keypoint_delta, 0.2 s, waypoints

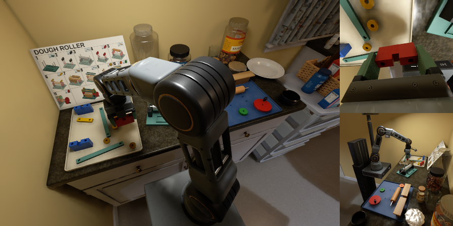R -193 490 370, 0 100 0, 92 1 39, 76. Base. Camera 602, 0 78 63, 100 0 0

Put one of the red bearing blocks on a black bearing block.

R512463515517500492486500509 B500500500
